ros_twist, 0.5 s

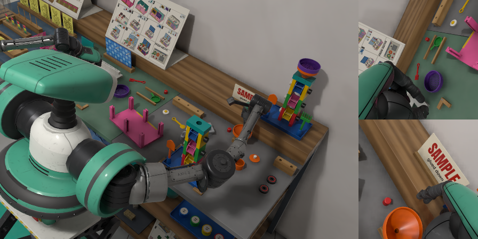R 731 -261 105, -1 0 -100, 87 49 0, 95, tips 15 -8 124, 24 102 126, 7 102 125, -10 40 66, -22 39 60. L 439 318 198, 11 23 -97, -91 41 -1, 0, tips 15 -37 124, 16 -57 126, 6 -44 74, -10 -40 66, -21 -39 59. Base. Camera -325 -649 1079, 61 41 -67, 63 -77 10

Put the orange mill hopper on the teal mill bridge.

right_twist: {linear: {x: 0.003, y: -0.002, z: -0.064}, angular: {x: -0.02, y: 0.02, z: 0.00}}
right_gripper: {position: 0.096}
right_thumb: {thumb_x: 0.000, thumb_y: 0.000, thumb_z: 0.000}
right_index: {index_x: 0.000, index_y: 0.000, index_z: 0.000}
right_middle: {middle_x: 0.000, middle_y: 0.000, middle_z: 0.000}
right_ring: {ring_x: 0.000, ring_y: 0.000, ring_z: 0.000}
right_little: {little_x: 0.000, little_y: 0.000, little_z: 0.000}
left_twist: {linear: {x: 0.000, y: 0.000, z: 0.000}, angular: {x: 0.00, y: 0.00, z: 0.00}}
left_gripper: {position: 0.000}
left_thumb: {thumb_x: 0.000, thumb_y: 0.000, thumb_z: 0.000}
left_index: {index_x: 0.000, index_y: 0.000, index_z: 0.000}
left_middle: {middle_x: 0.000, middle_y: 0.000, middle_z: 0.000}
left_ring: {ring_x: 0.000, ring_y: 0.000, ring_z: 0.000}
left_little: {little_x: 0.000, little_y: 0.000, little_z: 0.000}
cmd_vel: {linear: {x: 0.000, y: 0.000}, angular: {z: 0.000}}
